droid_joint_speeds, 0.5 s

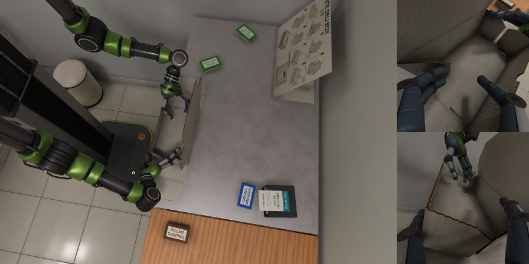R joints 16 12 49 48 -104 -57, 472 -112 51, 32 92 -21, 87 -20 45, 126, tips 0 -77 145, 12 74 146, -12 91 137. L joints 1 7 72 57 -102 19, 504 53 64, 31 -62 -72, -83 -55 11, 58, tips 0 35 145, 12 -40 147, -12 -39 147. Torso joints 844. Base. Camera 674 -381 1084, -6 33 -94, 99 14 -2

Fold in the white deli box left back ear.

[0.00, 0.00, 0.00, 0.00, 0.00, 0.00, 0.00, 0.000, 0.000, 0.000, 0.000, 0.000, 0.000, 0.000, 0.000, 0.000, 0.28, -0.36, 0.70, -0.09, -0.22, -0.09, 0.26, 0.000, 0.033, 0.000, 0.000, -0.028, 0.001, 0.000, -0.028, -0.003, 0.000, 0.000, 0.000, 0.000]
